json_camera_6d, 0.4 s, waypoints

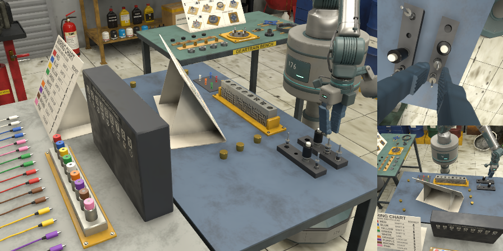R 440 8 1212, 2 86 51, 87 -27 41, 20. Base. Camera 726, -2 -87 -50
{"arm": {"position": [0.440, 0.008, 1.212], "rotation": [-0.484, -0.440, 0.756, 0.875, -0.266, 0.406], "gripper": 0.020}, "base": [0.000, 0.000, 0.000]}

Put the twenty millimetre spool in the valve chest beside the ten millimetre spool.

{"arm": {"position": [0.445, 0.016, 1.210], "rotation": [-0.484, -0.434, 0.760, 0.874, -0.265, 0.406], "gripper": 0.020}, "base": [0.000, 0.000, 0.000]}
